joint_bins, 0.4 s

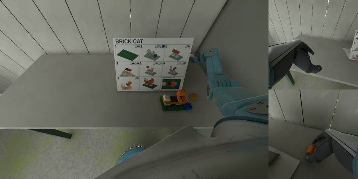R joints 41 45 23 47 70 -71 -15, 565 -574 21, 23 59 -77, 93 -37 -1, 34, tips 15 13 124, 15 81 125, 6 43 74. L joints 64 111 -58 121 139 -32 8, 440 356 230, 6 -71 -70, -100 -9 0, 34, tips 15 -13 124, 15 -80 125, 6 -44 74. Torso joints 194. Base. Camera 184 -31 486, 53 -25 -81, -43 -90 0

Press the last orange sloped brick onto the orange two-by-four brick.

128 127 128 125 128 129 125 91 128 128 128 128 128 128 128 128 128 128 128 128 128 128 128 128 90 128 128 128 128 128 128 128 128 128 128 128 128 128
